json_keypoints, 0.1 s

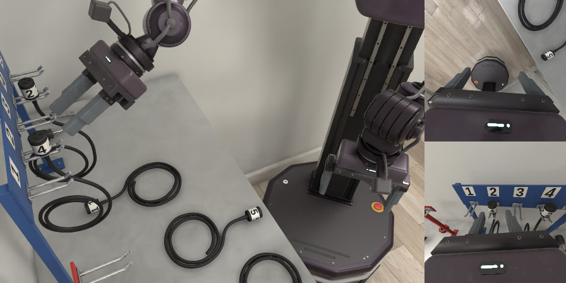R 611 -504 339, 74 -51 -44, -57 -82 0, 46. L 442 -35 131, 0 0 -100, 0 -100 0, 110. Camera 929 -152 728, -64 -23 -73, -34 94 0
{"right": {"points": [522.0, -443.0, 392.2, 629.5, -477.0, 339.6, 592.1, -531.2, 339.3]}, "left": {"points": [442.3, -34.7, 251.2, 442.1, -99.5, 131.0, 442.1, 30.5, 131.3]}}

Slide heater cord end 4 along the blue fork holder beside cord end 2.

{"right": {"points": [527.3, -445.8, 389.7, 634.8, -479.9, 337.2, 597.4, -534.0, 336.9]}, "left": {"points": [442.2, -34.7, 251.1, 442.1, -99.6, 131.1, 442.1, 30.4, 131.2]}}
